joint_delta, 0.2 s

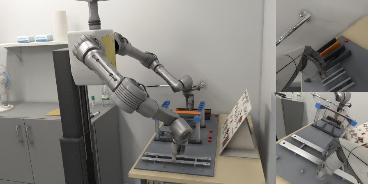R joints 48 52 -86 101 96 -32 -40, 463 -162 37, -20 2 -98, 10 99 0, 18, tips 16 26 122, 17 75 124, 7 47 81, -11 44 71. L joints 29 64 -64 101 36 -85 136, 535 492 93, -1 -9 -100, -11 -99 9, 15, tips 16 -35 134, 25 -67 135, 6 -66 135, -12 -67 131. Torso joints 906. Base. Camera 578 -1435 687, -21 95 -23, 98 20 -6

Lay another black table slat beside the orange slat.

R500500500501500500500501t500500500i500500500m500500500r500500500 L505475468455446489515501t500500500 B500500500
